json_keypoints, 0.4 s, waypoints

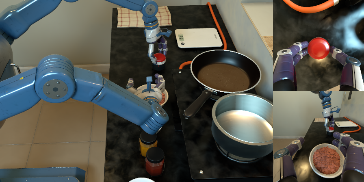R 629 85 975, -7 98 -18, 100 7 0, 78, tips 0 -48 146, 12 47 147, -12 47 147. L 706 351 884, 21 -13 -97, -52 -86 0, 55, tips 0 38 145, 12 -34 147, -12 -35 147. Camera 586 -790 1720, 1 74 -67, 100 -3 -2
{"right": {"points": [636.8, -32.7, 996.0, 579.9, 81.8, 974.6, 677.8, 88.5, 974.8], "thumb": [0.0, -48.3, 145.6], "index": [11.5, 46.9, 146.6], "middle": [-11.5, 47.0, 146.7]}, "left": {"points": [680.9, 366.5, 1000.6, 686.7, 318.9, 884.4, 725.3, 383.1, 884.2], "thumb": [0.0, 37.6, 145.4], "index": [11.5, -34.2, 146.7], "middle": [-11.5, -34.7, 146.7]}}

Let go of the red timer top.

{"right": {"points": [636.1, -32.7, 996.2, 579.0, 81.8, 974.9, 677.1, 88.5, 975.1], "thumb": [0.0, -48.3, 145.7], "index": [11.5, 47.2, 146.6]}, "left": {"points": [681.2, 367.6, 992.7, 690.2, 324.4, 876.4, 724.0, 380.5, 876.6], "thumb": [0.0, 34.5, 145.4], "index": [11.5, -32.2, 146.7], "middle": [-11.5, -32.7, 146.7]}}
